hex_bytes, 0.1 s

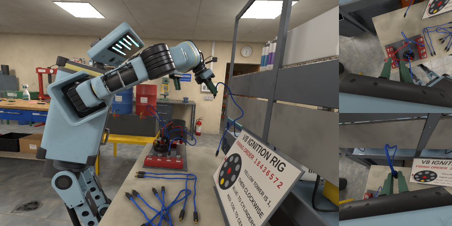R 230 15 857, 63 76 15, 23 0 -97, 13. L 60 12 1163, 22 96 -15, -57 0 -83, 21. Base. Camera 455, 1 16 99, 100 -5 0

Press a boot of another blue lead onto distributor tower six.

7C57E88B37FB84C802FFF800800800800800800CE7800800800
